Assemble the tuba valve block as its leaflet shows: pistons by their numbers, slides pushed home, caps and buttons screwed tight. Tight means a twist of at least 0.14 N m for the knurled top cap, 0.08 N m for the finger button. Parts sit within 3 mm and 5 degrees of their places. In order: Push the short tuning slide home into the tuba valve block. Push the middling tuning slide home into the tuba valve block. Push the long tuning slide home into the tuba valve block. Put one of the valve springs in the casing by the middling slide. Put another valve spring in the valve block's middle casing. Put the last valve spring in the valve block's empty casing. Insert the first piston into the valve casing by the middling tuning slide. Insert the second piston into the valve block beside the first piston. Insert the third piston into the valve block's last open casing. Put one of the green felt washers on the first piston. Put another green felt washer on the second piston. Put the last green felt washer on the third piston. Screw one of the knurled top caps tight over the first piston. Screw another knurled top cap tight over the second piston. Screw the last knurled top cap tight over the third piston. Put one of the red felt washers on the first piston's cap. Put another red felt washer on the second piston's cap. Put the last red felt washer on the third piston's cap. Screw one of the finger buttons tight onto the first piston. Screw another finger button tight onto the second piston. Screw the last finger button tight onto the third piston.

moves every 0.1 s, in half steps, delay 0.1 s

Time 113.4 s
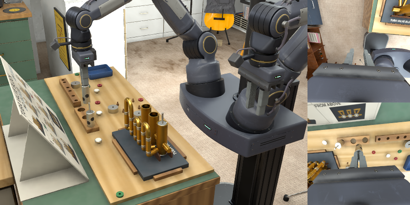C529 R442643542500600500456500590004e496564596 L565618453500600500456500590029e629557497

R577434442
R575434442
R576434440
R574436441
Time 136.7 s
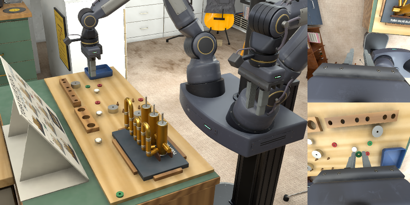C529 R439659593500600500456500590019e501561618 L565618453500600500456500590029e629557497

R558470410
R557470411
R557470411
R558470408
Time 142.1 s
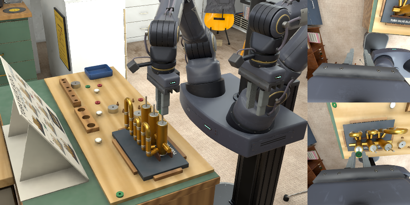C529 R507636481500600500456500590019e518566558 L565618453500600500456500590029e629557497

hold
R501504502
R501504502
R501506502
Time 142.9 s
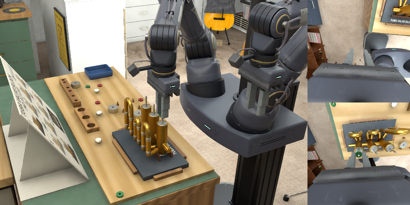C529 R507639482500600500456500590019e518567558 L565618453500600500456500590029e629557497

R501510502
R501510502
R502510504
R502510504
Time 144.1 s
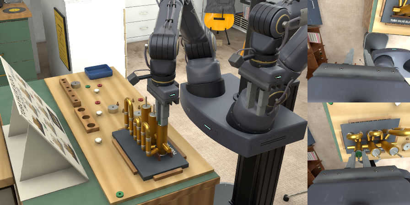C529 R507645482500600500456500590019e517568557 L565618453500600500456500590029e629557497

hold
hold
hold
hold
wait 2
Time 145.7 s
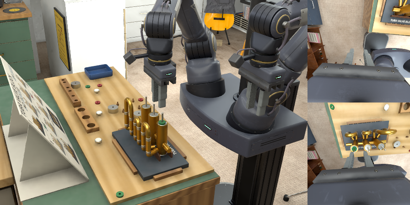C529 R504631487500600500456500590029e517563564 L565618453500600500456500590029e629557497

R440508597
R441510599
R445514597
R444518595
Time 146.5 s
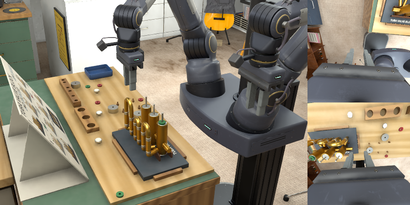C529 R480638525500600500456500590032e511555593 L565618453500600500456500590029e629557497

R445534593
R445534593
R445534593
R445534593
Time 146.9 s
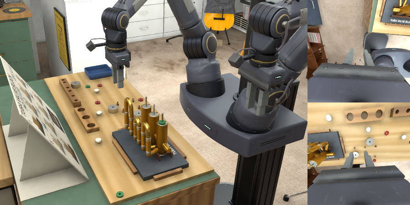C529 R468645544500600500456500590032e509555602 L565618453500600500456500590029e629557497

R445534593
R447534592
R445534593
R446532590
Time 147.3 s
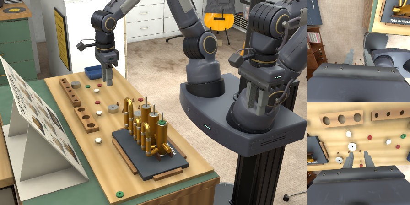C529 R456653563500600500456500590032e507556609 L565618453500600500456500590029e629557497

R444534591
R446534590
R446534590
R448534589
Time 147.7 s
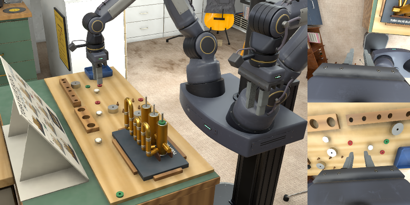C529 R444660582500600500456500590032e502559613 L565618453500600500456500590029e629557497

R449536586
R453536580
R464532562
R480524538
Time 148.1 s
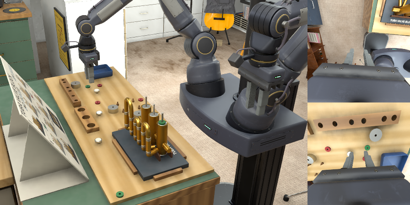C529 R433668600501600500456500590032e495565617 L565618453500600500456500590029e629557497

R490514517
R498506505
R501500502
hold
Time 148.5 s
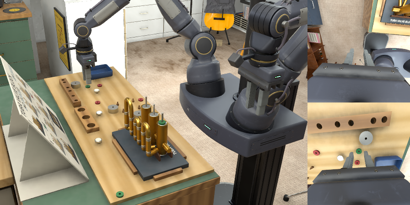C529 R430672605500600500456500590032e492568619 L565618453500600500456500590029e629557497

hold
hold
R502498499
R503498497
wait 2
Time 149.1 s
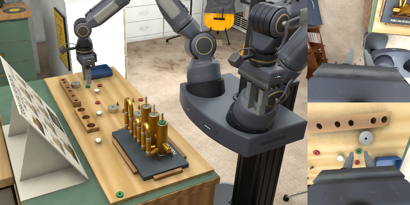C529 R430672605500600500456500590032e492568619 L565618453500600500456500590029e629557497

hold
R502512504
R500524504
R502528504
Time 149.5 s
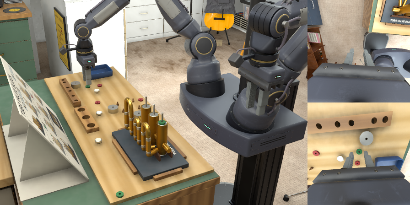C529 R430674605500600500456500590032e492568618 L565618453500600500456500590029e629557497

R501520502
R503510501
hold
hold
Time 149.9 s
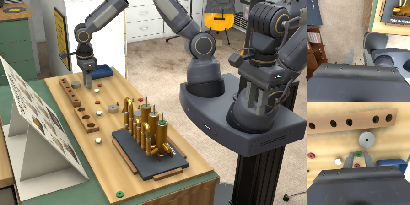C529 R430678605500600500456500590032e490570618 L565618453500600500456500590029e629557497

R500498500500500500484
hold
hold
R503500501
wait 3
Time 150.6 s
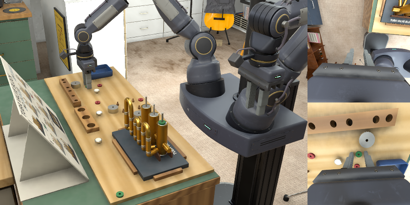C529 R430678605500600500456500590032e490570618 L565618453500600500456500590029e629557497

hold
hold
hold
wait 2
R507482492
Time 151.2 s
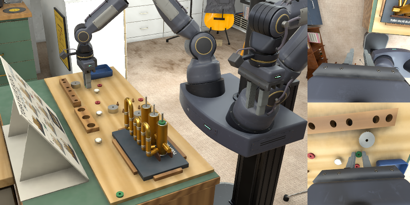C529 R430678605500600500456500590020e490570618 L565618453500600500456500590029e629557497

R514464483
R528452459
R540452438
R551454422
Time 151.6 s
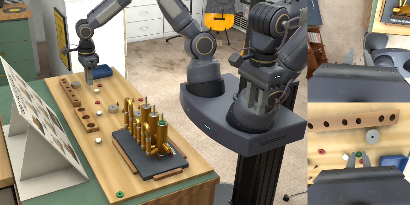C529 R434671599500600500456500590020e493566617 L565618453500600500456500590029e629557497

R555458418
R557460413
R557462413
R558462415
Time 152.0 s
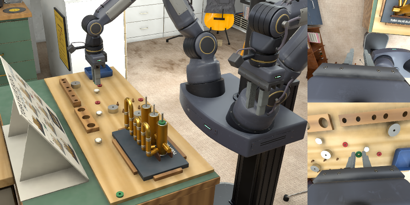C529 R445662581500600501456499590020e501560613 L565618453500600500456500590029e629557497

R556464416
R557462413
R557462413
R558462415
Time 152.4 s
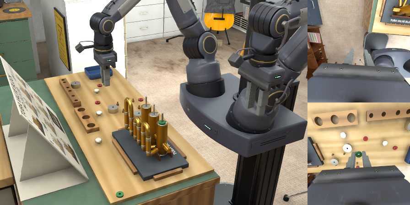C529 R457654563500600501456499590020e506556609 L565618453500600500456500590029e629557497

R556462416
R556462416
R555464416
R558464415
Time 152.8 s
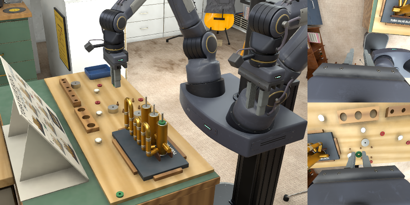C529 R468646545500600501456499590020e510555603 L565618453500600500456500590029e629557497

R556462416
R557460413e504502461
R556464416
R556466416
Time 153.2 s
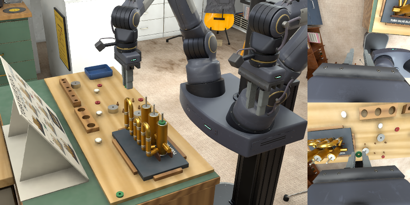C529 R480639526500600501456499590020e511554595 L565618453500600500456500590029e629557497

R558468415
R559472412498500501500
R556482416
R553492422
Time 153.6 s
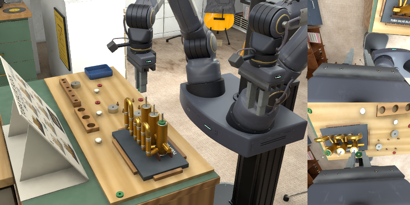C529 R492633508500600500456500590020e513556583 L565618453500600500456500590029e629556497

R546504431
R533512452
R519516474
R509512491
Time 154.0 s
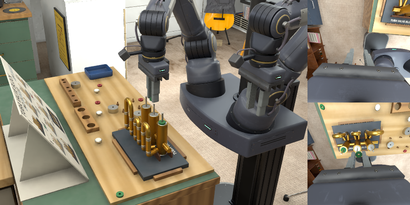C529 R501634495500600500456500590020e516560571 L565618453500600500456500590029e629557497

hold
hold
R499498503
hold
R500502504
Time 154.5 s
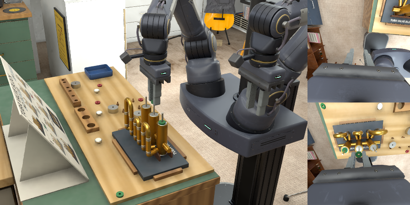C529 R501635494500600500456500590020e516560569 L565618453500600500456500590029e629557497

R500504504
R500504504
R502504504
R502504504
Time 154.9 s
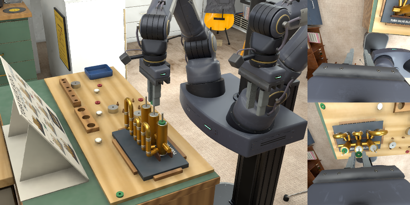C529 R501636494500600500456500590020e516561569 L565618453500600500456500590029e629556497

R501504502
R501504502
R502504504
R502506504
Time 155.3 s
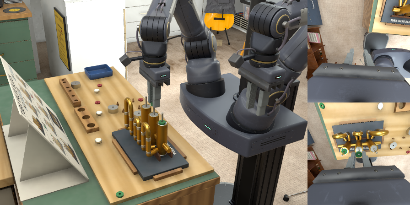C529 R501637494500600500456500590020e516561569 L565618453500600500456500590029e629556497

R500508504
R499510503
R501510502
R502510504
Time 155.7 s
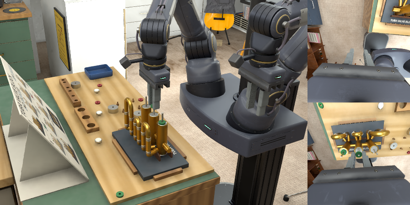C529 R501639494500600500456500590020e515561569 L565618453500600500456500590029e629556497

R502510504
R502508504
R501508502
R501510502
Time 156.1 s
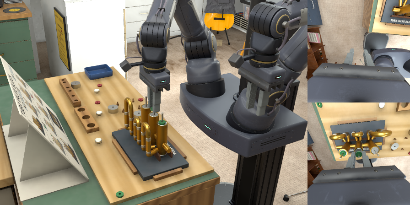C529 R501641494500600500456500590020e515561568 L565618453500600500456500590029e629556497

R502510504
R502510504
R502508504
R501506502
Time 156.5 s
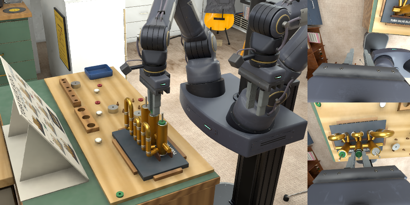C529 R501644494500600500456500590020e515562568 L565618453500600500456500590029e629556497

R501504502
hold
R502500504
hold
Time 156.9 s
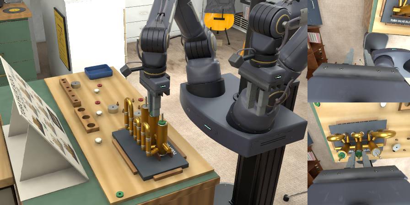C529 R501645494500600500456500590020e515562567 L565618453500600500456500590029e629556497

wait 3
R500498504
hold
R500498504
hold
hold
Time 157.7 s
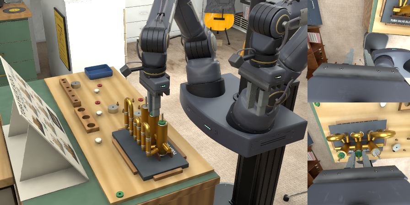C529 R501645494500600500456500590020e515562568 L565618453500600500456500590029e629556497

R502498504500500500510 L483508501
R502496504 L464520498
R500480504 L436538494
R498458505 L417548491500500500503
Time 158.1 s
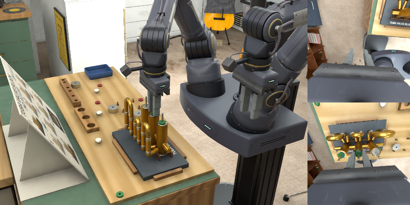C529 R501645494500600500456500590028e515562568 L560621452500600500456500590029e626555496

R499436512 L406554490
R498428521 L406556490
R493440543 L403558489
R486466566 L406554490
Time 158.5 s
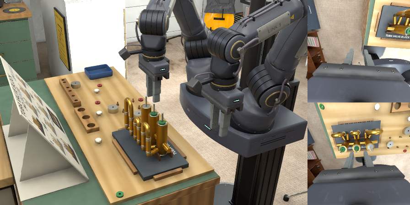C529 R500632497500600500456500590030e516559572 L540633449501600501456500590033e606551489

R479482590 L401556489
R477492605 L403556489
R476496612 L403556489
R475498610 L406554490
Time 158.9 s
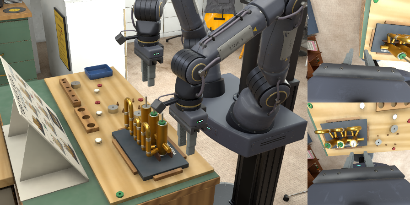C529 R496629516500600500456500590030e517553588 L520646447501600501456500590032e582552483

R476498612 L403556489
R477498611 L402556487
R476498614 L402556487
R476498612 L405556488
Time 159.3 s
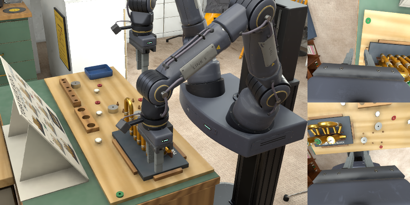C529 R490628539500600499456500590030e520550607 L499658444501600501456500590032e561560478

R475498610 L412556489
R475498610 L422554491
R477498609 L447542493
R477498611 L467530495
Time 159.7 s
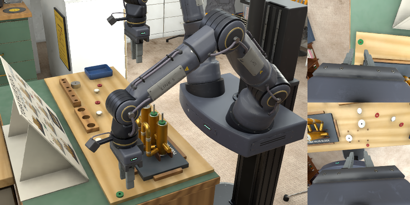C529 R485628562500600499456501590030e528550623 L481669442501600501456500590032e544573475

R479496604 L486512498
R481498594
R485498570
R491498543
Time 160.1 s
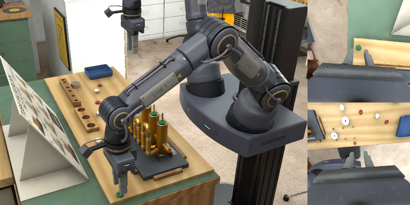C529 R480628583500600499456501590030e537551633 L478672441501600500456500590032e540578474

R496498521 L502500499
hold
hold
hold
hold
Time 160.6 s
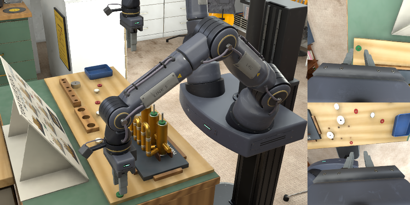C529 R479628587500600500456500590030e539552635 L478672441500600500456500590032e540578474

hold
R502500499
hold
R504500498
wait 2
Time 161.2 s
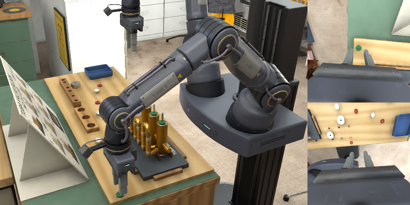C529 R479628586500600500456500590030e538552635 L478672441500600500456500590032e540578474

L500512500
L499524498
L501526497
L502518499
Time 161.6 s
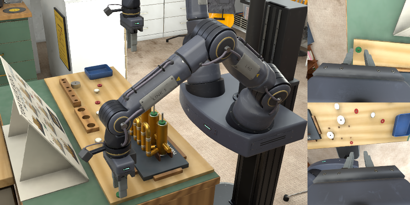C529 R479628586500600500456500590030e538552635 L478676441501600500456500590032e539579474

L503510501
hold
hold
L502498499498500501483
hold
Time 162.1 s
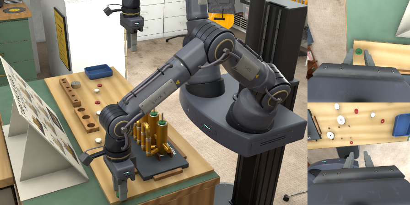C529 R479628586500600500456500590030e538552635 L478678441500600500456500590032e538580473

hold
L501498502
hold
hold
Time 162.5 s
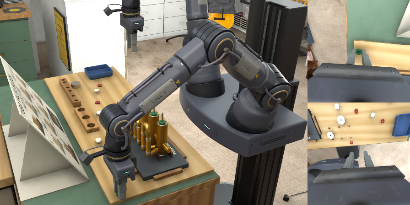C529 R479628586500600500456500590030e538552635 L478678441500600500456500590019e538580473

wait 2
L504480509
L506460519
L512436541
L517422558
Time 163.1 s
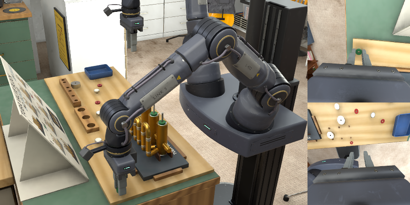C529 R479628586500600500456500590030e538552635 L479674442500600500456500590019e540577475

L520414570
L519416572502500499500
L520416574
L521416576
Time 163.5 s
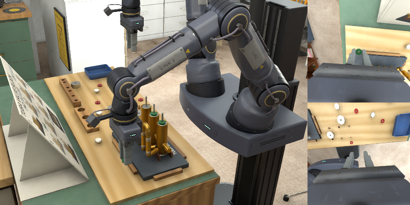C529 R479628586500600500456500590030e538552635 L482657456500600500456500590019e548565483

L521418576
L522424578
L525436590
L526452598
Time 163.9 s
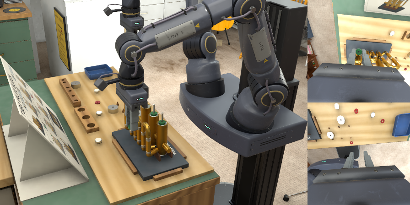C529 R479628586500600500456500590030e538552635 L486640472500600500456500590019e559557490

L530466605
L530478605
L527490600
L523500586
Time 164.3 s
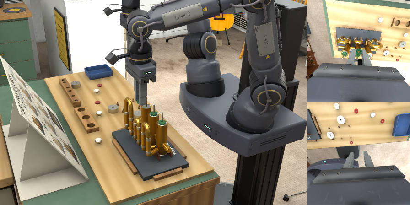C529 R479628586500600500456500590030e538552635 L492633493500600500456500590019e567552496

L517510558
L511516534
L507514515
hold
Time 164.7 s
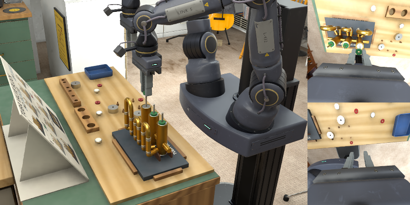C529 R479628586500600500456500590030e538552635 L495634506500600500456500590019e569551499

hold
hold
L502500499
L500502500
L500506500
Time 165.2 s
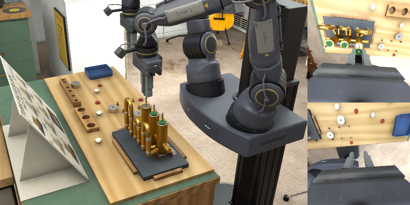C529 R479628586500600500456500590030e538552635 L495635507500600500456500590019e569551499

hold
L502504499
L502504499
L502504499
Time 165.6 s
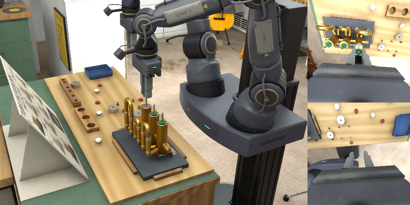C529 R479628586500600500456500590030e538552635 L495636507500600500456500590019e568551499

L503504501
L503504501
L502508499
L502510499
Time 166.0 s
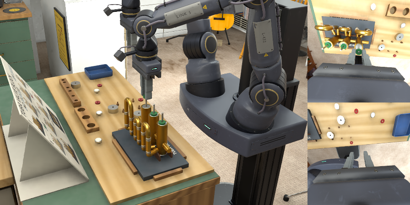C529 R479628586500600500456500590030e538552635 L495637507500600500456500590019e568551499

L502510499
L503510501
L504510500
L503510501
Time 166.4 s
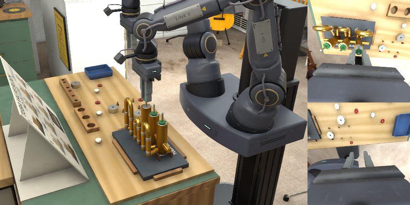C529 R479628586500600500456500590030e538552635 L495640507500600500456500590019e567551499

L502510499
L502510499
L502510499
L503510501
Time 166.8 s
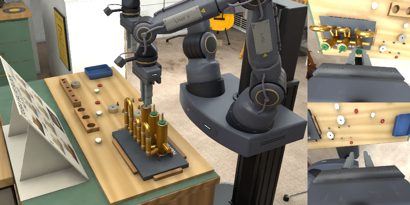C529 R479628586500600500456500590030e538552635 L495642507500600500456500590019e566551499

L503510501
L503508501
L502506499
hold
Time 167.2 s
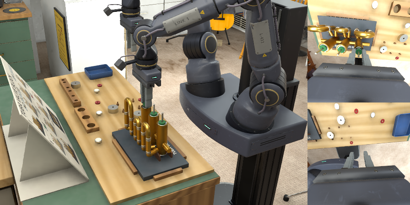C529 R479628586500600500456500590030e538552635 L495644507500600500456500590019e565552499

hold
hold
R494514487500480500500 L503500501500500500510
R488532473500458500500 L503496501
